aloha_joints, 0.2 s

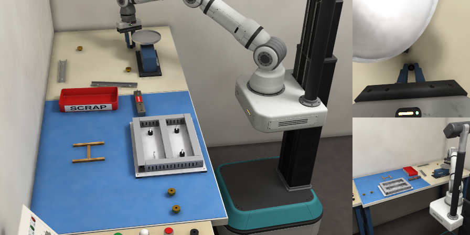R joints 41 57 54 5 77 -147, 591 -439 875, -4 14 -99, 97 26 0, 17. Torso joints 431. Base. Camera 821 1727 1959, -17 -80 -57, -98 20 0
[0.717, 0.987, 0.938, 0.082, 1.339, -2.572, 0.15, 0.431, 0.000, 0.000, 0.000]

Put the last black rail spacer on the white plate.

[0.712, 0.936, 0.885, 0.074, 1.437, -2.548, 0.00, 0.431, 0.000, 0.000, 0.000]
